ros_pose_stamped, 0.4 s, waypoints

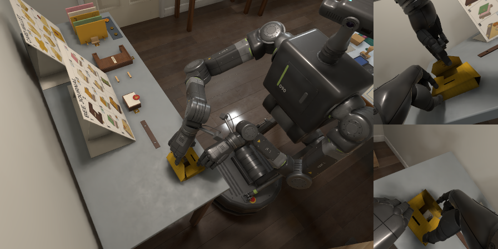R 499 -30 880, -22 -9 -97, 90 36 -24, 57, tips 15 -2 125, 15 96 126, 6 44 74, -10 40 66, -21 39 59. L 443 17 833, 47 -1 -88, -87 -17 -46, 8, tips 15 -30 124, 15 -63 126, 6 -44 75, -10 -40 66, -22 -39 60. Base. Camera 755 302 1738, -32 -44 -84, -88 47 9
right_pose: {position: {x: 0.4990, y: -0.0301, z: 0.8796}, orientation: {x: -0.557, y: -0.822, z: 0.100, w: 0.068}}
right_gripper: {position: 0.0573}
right_thumb: {thumb_x: 0.0153, thumb_y: -0.0023, thumb_z: 0.1249}
right_index: {index_x: 0.0151, index_y: 0.0963, index_z: 0.1257}
right_middle: {middle_x: 0.0065, middle_y: 0.0436, middle_z: 0.0741}
right_ring: {ring_x: -0.0100, ring_y: 0.0404, ring_z: 0.0659}
right_little: {little_x: -0.0212, little_y: 0.0389, little_z: 0.0593}
left_pose: {position: {x: 0.4429, y: 0.0169, z: 0.8332}, orientation: {x: -0.743, y: 0.624, z: -0.188, w: 0.154}}
left_gripper: {position: 0.0081}
left_thumb: {thumb_x: 0.0150, thumb_y: -0.0304, thumb_z: 0.1242}
left_index: {index_x: 0.0151, index_y: -0.0634, index_z: 0.1255}
left_middle: {middle_x: 0.0064, middle_y: -0.0436, middle_z: 0.0745}
left_ring: {ring_x: -0.0096, ring_y: -0.0399, ring_z: 0.0665}
left_little: {little_x: -0.0216, little_y: -0.0388, little_z: 0.0599}
base: {forward: 0.0000, left: 0.0000, turn_left: 0.000}

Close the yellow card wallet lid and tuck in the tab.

right_pose: {position: {x: 0.5146, y: -0.0415, z: 0.8781}, orientation: {x: -0.425, y: -0.899, z: 0.097, w: 0.050}}
right_gripper: {position: 0.0562}
right_thumb: {thumb_x: 0.0157, thumb_y: -0.0024, thumb_z: 0.1246}
right_index: {index_x: 0.0151, index_y: 0.0940, index_z: 0.1258}
right_middle: {middle_x: 0.0065, middle_y: 0.0438, middle_z: 0.0738}
right_ring: {ring_x: -0.0100, ring_y: 0.0404, ring_z: 0.0660}
right_little: {little_x: -0.0211, little_y: 0.0392, little_z: 0.0596}
left_pose: {position: {x: 0.4432, y: 0.0169, z: 0.8311}, orientation: {x: -0.743, y: 0.624, z: -0.187, w: 0.153}}
left_gripper: {position: 0.0047}
left_thumb: {thumb_x: 0.0151, thumb_y: -0.0322, thumb_z: 0.1239}
left_index: {index_x: 0.0152, index_y: -0.0596, index_z: 0.1248}
left_middle: {middle_x: 0.0058, middle_y: -0.0436, middle_z: 0.0744}
left_ring: {ring_x: -0.0101, ring_y: -0.0399, ring_z: 0.0664}
left_little: {little_x: -0.0213, little_y: -0.0393, little_z: 0.0598}
base: {forward: 0.0001, left: 0.0000, turn_left: 0.000}
